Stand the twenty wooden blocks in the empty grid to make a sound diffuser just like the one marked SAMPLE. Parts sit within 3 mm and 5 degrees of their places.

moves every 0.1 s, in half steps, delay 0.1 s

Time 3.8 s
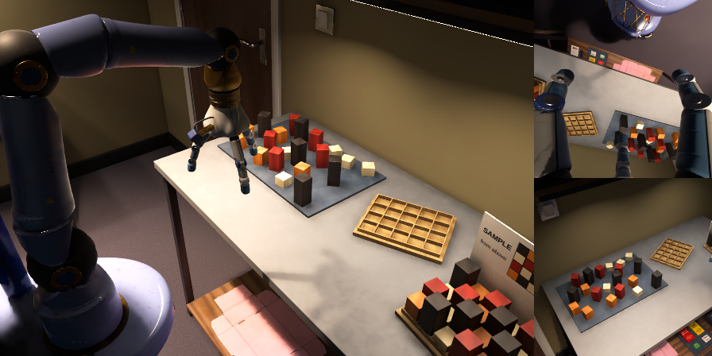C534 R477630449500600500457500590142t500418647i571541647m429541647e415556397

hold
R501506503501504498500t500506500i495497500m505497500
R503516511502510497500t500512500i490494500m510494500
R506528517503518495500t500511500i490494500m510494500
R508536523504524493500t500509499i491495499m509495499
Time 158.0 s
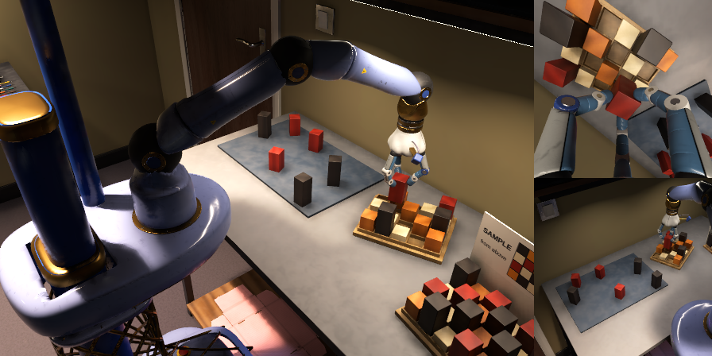C534 R583669494500600500413500549037t500475645i524512645m475513645e510581468

hold
hold
R496508502501494498500m513496496
R494520500500490497500
R496534499500494497500i486497495
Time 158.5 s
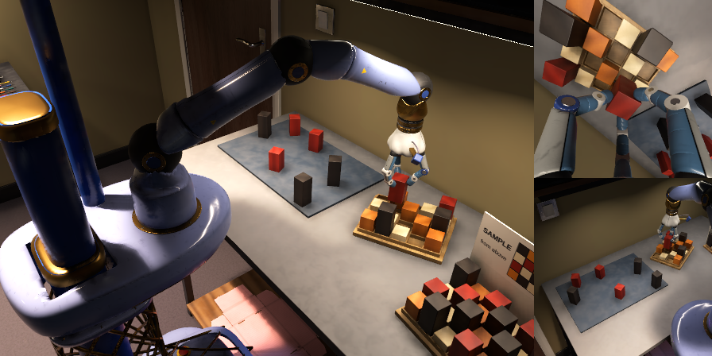C534 R582670494501600500413500549037t500475644i524512645m475513645e510581468

R497544500
R500540500
R500528500m514496495
R500518500
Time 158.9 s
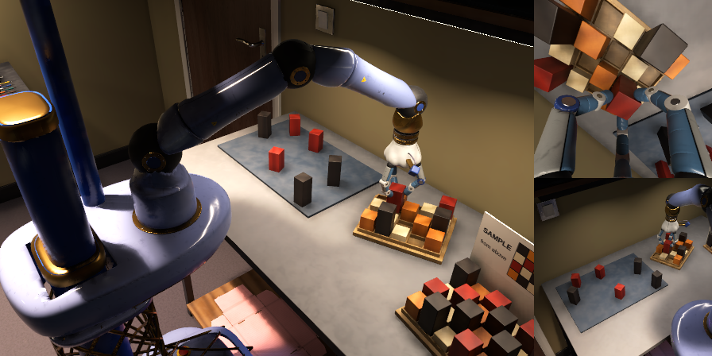C534 R582678494502600500411502545037t500476644i524512645m475513646e511583468

R500510500
R500508500
R498510499
R500512500
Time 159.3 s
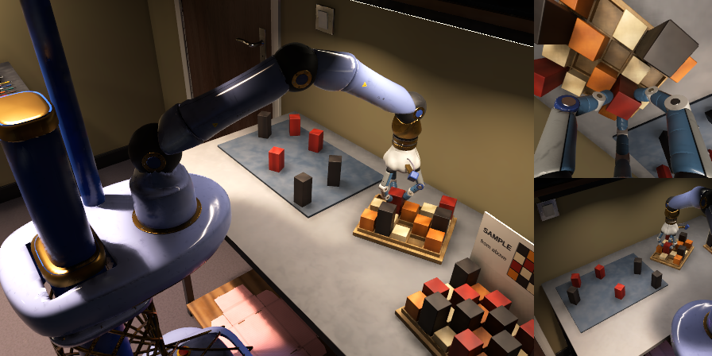C534 R582681494502600500411502545037t500476644i524512645m475513645e512585468

R500512500
R500508500
hold
hold
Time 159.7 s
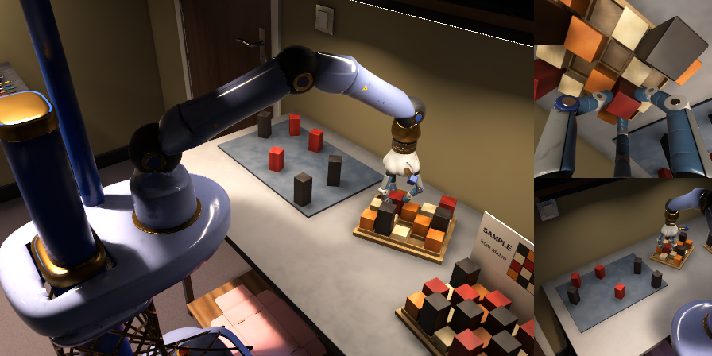C534 R582684494502600500411502545037t500476644i524513645m475513645e512586468

hold
R500500500t500502499i493498498m507498498
Rt500499500i499500500m501500500
Ri501500500m499500500
R498500499t500498500i501501500m499501500
Rt500498500i501501500m498501500
R500500500t500497500i502502500m498502500
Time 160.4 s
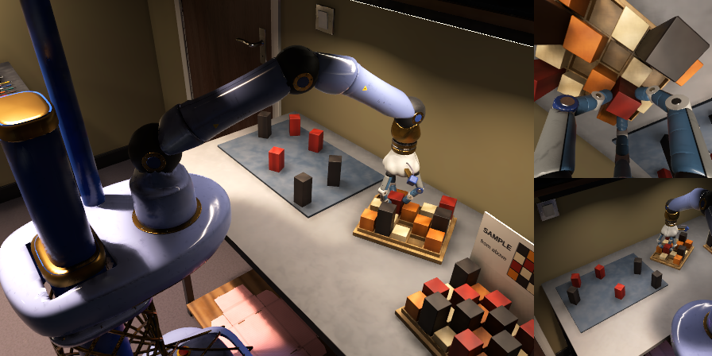C534 R582684494502600500411502545041t500474645i526513646m473514646e512586468

R500498500t500494501i505503500m495504500
R499490502t500493501i505504500m496504500
R499470502t500494501m498502500
R493452505t500496501
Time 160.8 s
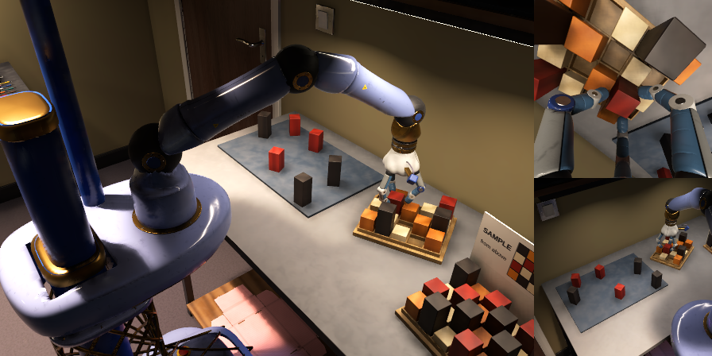C534 R582683494502600500411502545052t500467645i530516646m469517646e512586468

R473446522m500500501
R449450543i500501501
R432472557
R421492563500500503500
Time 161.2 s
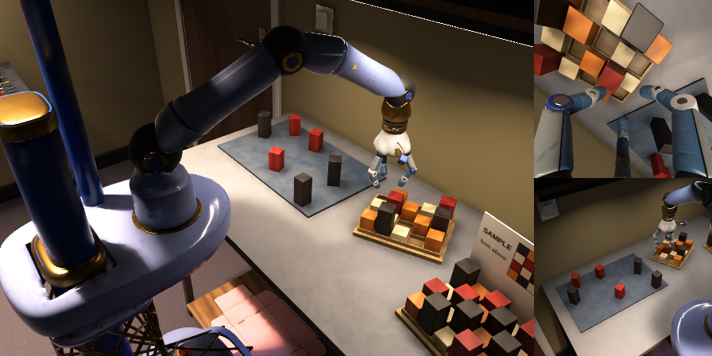C534 R574672501503600500411502545056t500465646i531518646m468518647e507576469

R418500566
R417502568
R417502568e461472538
R417502568
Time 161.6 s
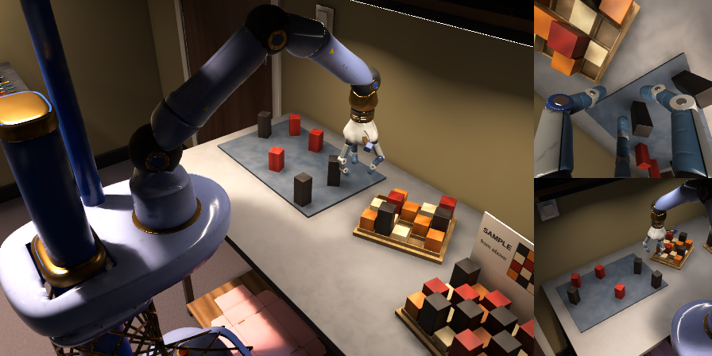C534 R556672515502600500411502545056t500465646i531518647m468518647e498568475

R417502568
R418504566
R421504566500500503500
R418502566
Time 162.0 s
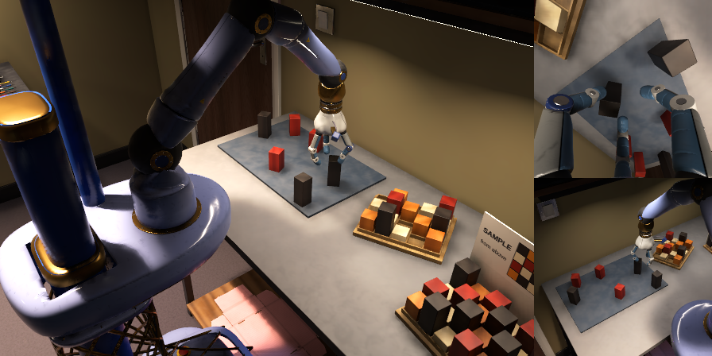C534 R537673530502600500411501545056t500465646i531518647m468518647e490563483

R418502566
R417504568
R419504568
R421502566500502503500
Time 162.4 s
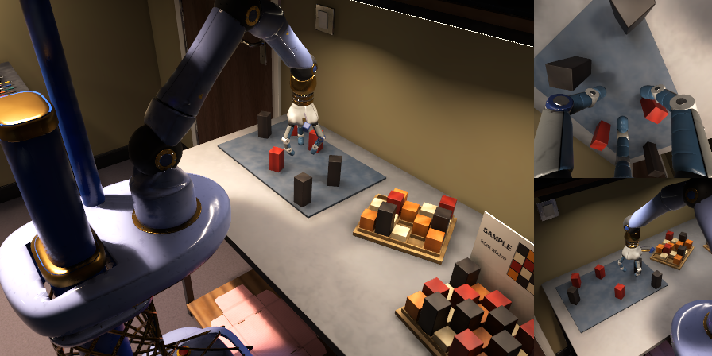C534 R519674545501600500411501545056t500465646i531518647m468518647e483561491

R429504557
R439510548
R462522531
R481528515
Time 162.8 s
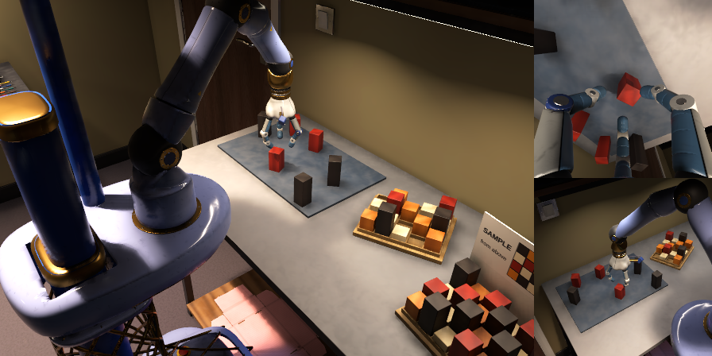C534 R504676556500600500411500546056t500465646i531518647m468518647e477562498

R493518505
hold
hold
hold
hold
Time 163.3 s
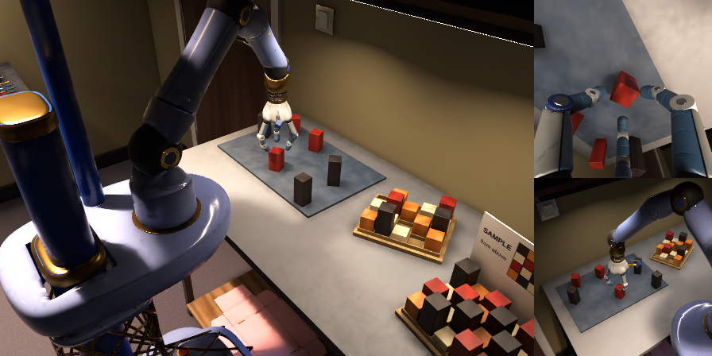C534 R503679558500600500411500546056t500465646i531518647m468518647e478564501

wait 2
R500514500
R499528502500502500500
R499530502
R498524499
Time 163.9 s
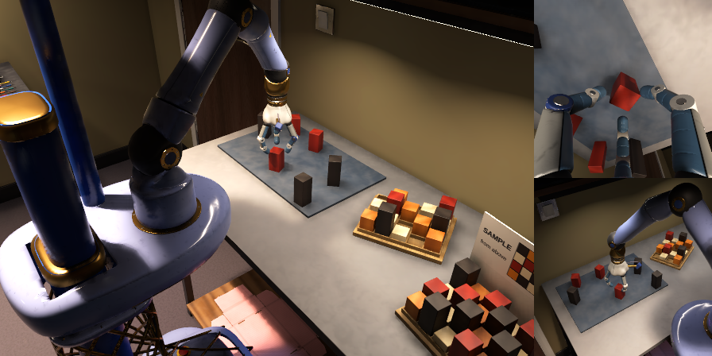C534 R503682557500600500411500546056t500465646i531518647m468518647e478566502

R500512497
hold
R500500500
hold
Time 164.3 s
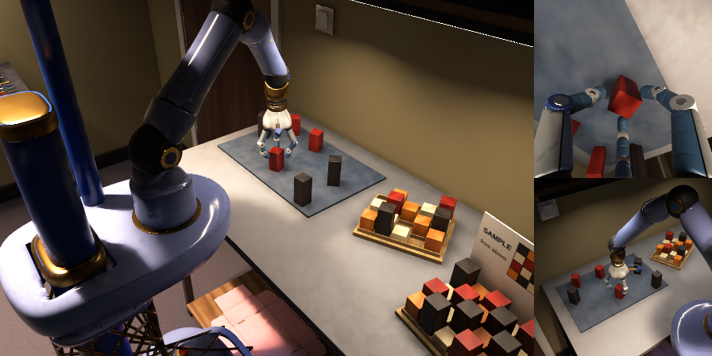C534 R502686558500600500412500547056t500465646i531518647m468518647e479567503

Rt500502501i497498500m503499500
Rt500508501i492495500m508496500
Rt500512500i490494500m511494500
Rt500504498i494496498m506497498
Rt500506497i490494496m510494496
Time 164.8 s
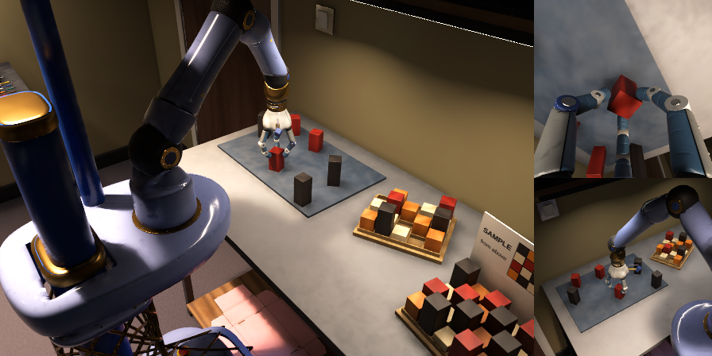C534 R502686558500600500412500547042t500471647i526515647m474515647e479567503

Rt500508496i485492493m515492493
Ri485493494
Rm515494494
R500496500
R503474497
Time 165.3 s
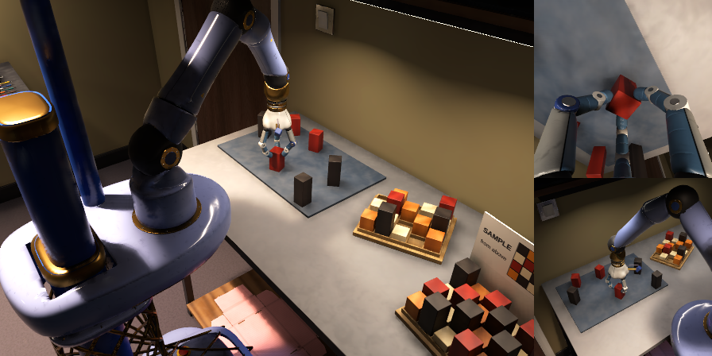C534 R502686558500600500412500547036t500475645i524512646m475512646e479567503

R511452491
R530448468
R550456446
R566466430
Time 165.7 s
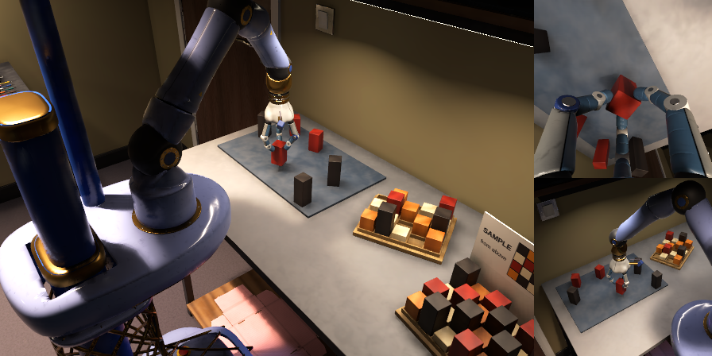C534 R506678554500600501412500547036t500475645i524512646m475512646e478563498

R570474426
R573478423
R573478420498502499500e513490461
R571478422e510492464
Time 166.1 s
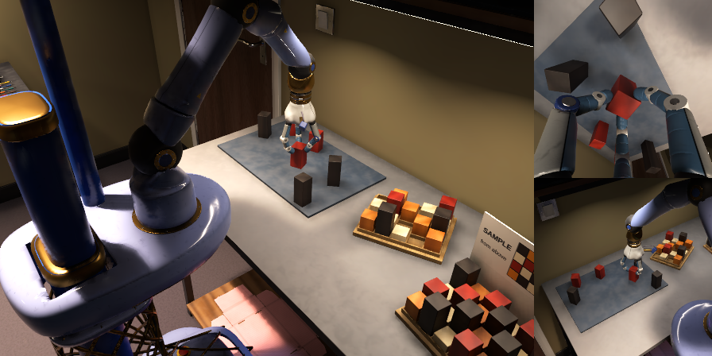C534 R521671538500600501412499547036t500475645i524512646m475512646e482559487

R573478423
R574478421
R573480423i485495494m515495494
R573478423
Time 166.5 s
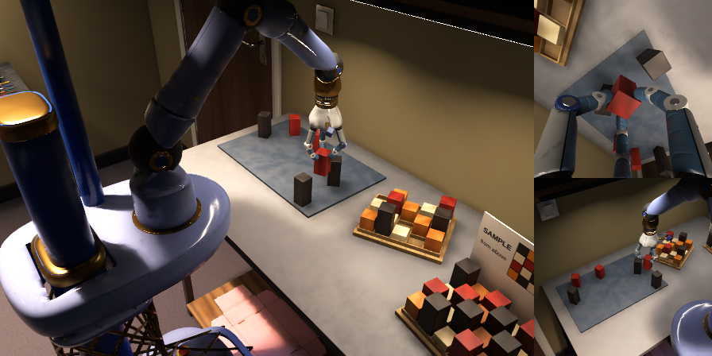C534 R537667521500600500412500548036t500475645i524512646m475512646e486558478

R573478423
R573480423
R573480423
R573478423
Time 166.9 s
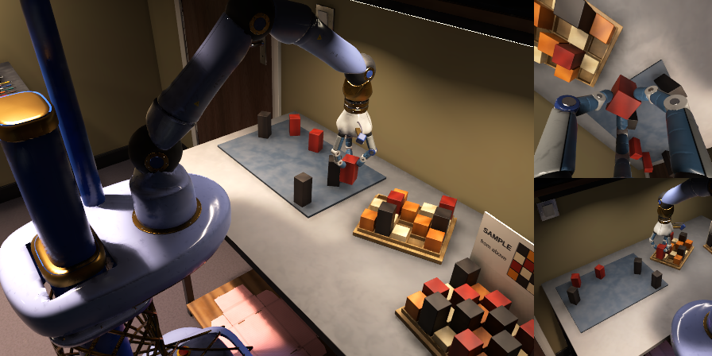C534 R553662504500600500412500548036t500475645i524512646m476512646e491560470

R571480422500502500500
R571484422
R574486421
R574486421
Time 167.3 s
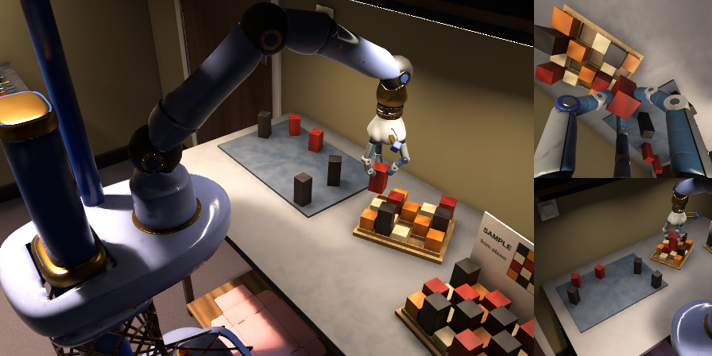C534 R567658489500600501412499548036t500475645i524512646m476512646e498565463

R573488423
R566494430
R556504442
R536518462
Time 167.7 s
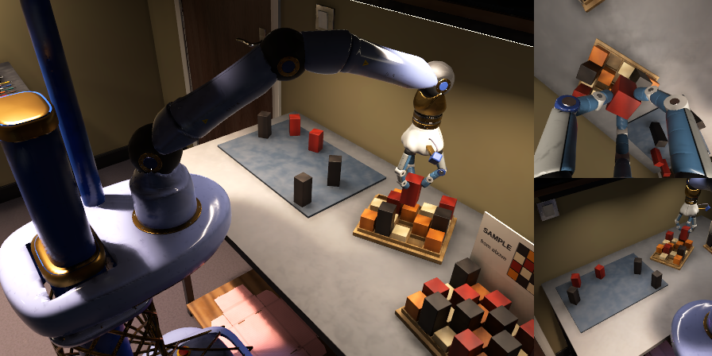C534 R585655471499600501412499548036t500476645i524512646m476512646e507576457

R516526482i484496494m515496495
R505518494
hold
R500500500
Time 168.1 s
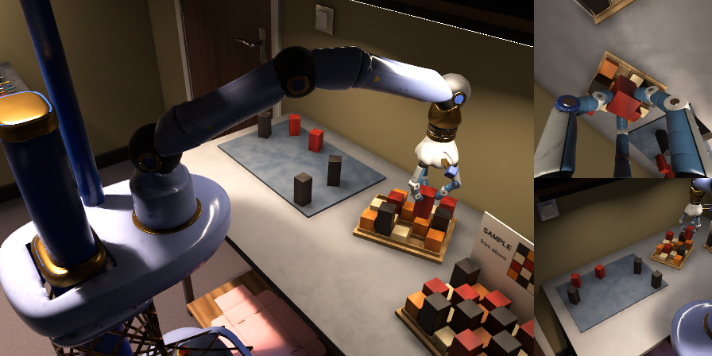C534 R590659465500600501412499548036t500476645i524512646m476512646e511582455

hold
Rm516496494
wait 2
R500514500498498499500
R500532500500494497500
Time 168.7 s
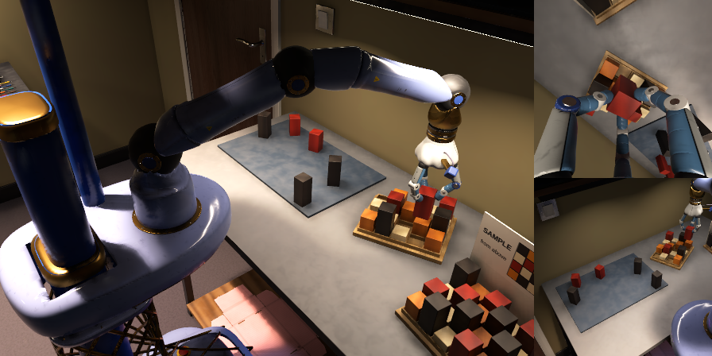C534 R590660465500600500412500548036t500476645i524513646m475513646e511582455

R499550502
R499562502
R500562500
R500554500
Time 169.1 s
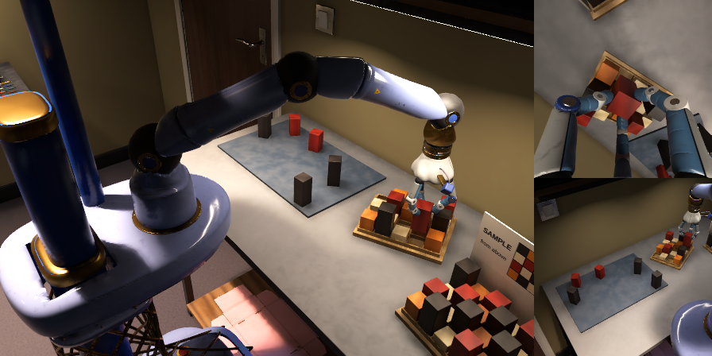C534 R591672465501600500411501546036t500476645i524513646m476513646e513585454

R498542499
R500530500
R500520500m517496494
R500512500t500505498
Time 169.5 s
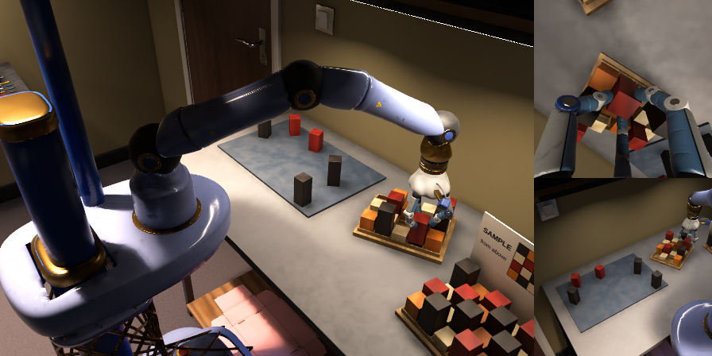C534 R591680465501600500411501546036t500476645i524513646m476513646e515589454

R499508502
R500508500
R500512500
R498512499
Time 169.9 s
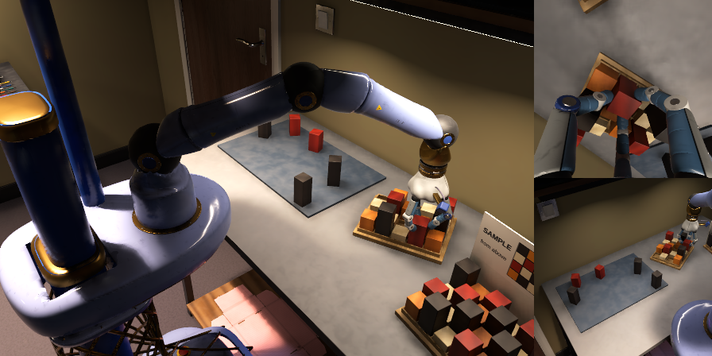C534 R591683465501600500411501546036t500476645i524513646m476513646e515590454

R498508499
hold
Rm516496494
hold
Rt500504499i488497496m512497496
R500500500t500501500i496499499m504499499
R500502500t500499500i501500500m499500500
Rt500499500i501501500m499501500
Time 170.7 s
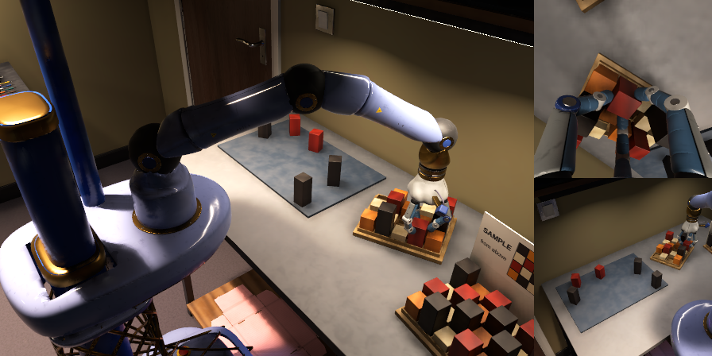C534 R591684465501600500411501546037t500476645i525513646m475513646e515590454

Rt500498500i501501500m499501500
Rt500497500i502501500m499501500
Rt500494500i505503500m496503500
R500496500t500492501i505504500m495504500
